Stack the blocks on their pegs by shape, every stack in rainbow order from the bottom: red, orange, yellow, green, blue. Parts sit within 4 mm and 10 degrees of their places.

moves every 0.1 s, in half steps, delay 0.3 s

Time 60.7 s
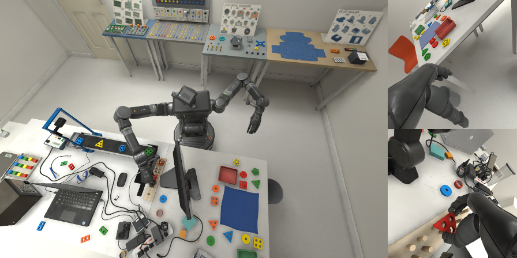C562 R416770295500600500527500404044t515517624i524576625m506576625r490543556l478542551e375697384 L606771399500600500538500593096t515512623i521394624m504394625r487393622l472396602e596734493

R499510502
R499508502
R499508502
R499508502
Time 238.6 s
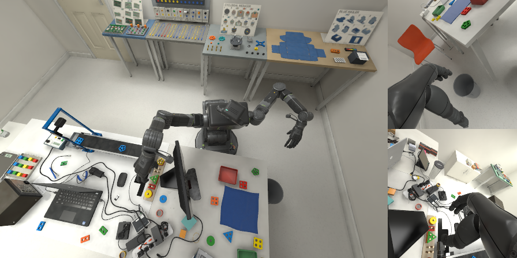C562 R439679288500600500438500421056t515511625i524582625m506582625r490540566l479539559e447683365 L673771367500600500539500592096t515512623i521394624m504394625r487393622l472396602e664734461

B493523521
B489538535
B486546543
B485548544
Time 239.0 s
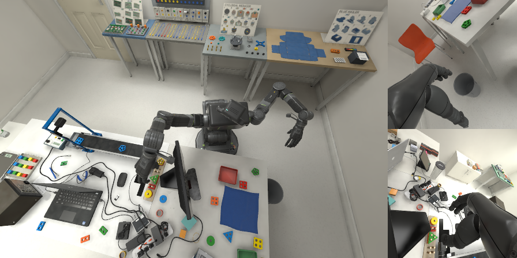C562 R445681285501600500441501420056t515511625i524582625m506582625r490540566l479539559e453682364 L677770371501600500536500593096t515512623i521394624m504394625r487393622l472396602e667734466

B487543539
B491531528
B497514514
B507505510
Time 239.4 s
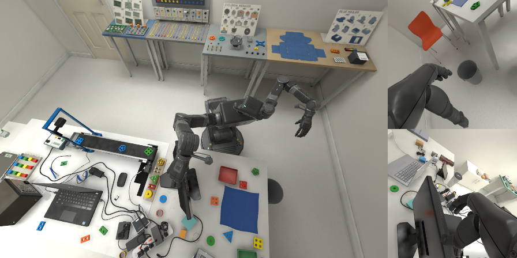C562 R486679282499600500451499413056t515511625i524582625m506582625r490540566l479539559e480682359 L704771395500600499524501597096t515512623i521394624m504394625r487393622l472396602e680734486

B521508520
B534515534
B543520543
B545522545
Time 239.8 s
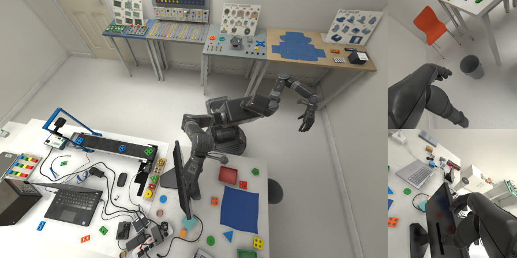C562 R495680276501600500455500411056t515511625i524582625m506582625r490540566l479539559e489683353 L709770400501600499519501598096t515512623i521394624m504394625r487393622l472396602e683733490

B540520540
B529514529
B513506513
hold
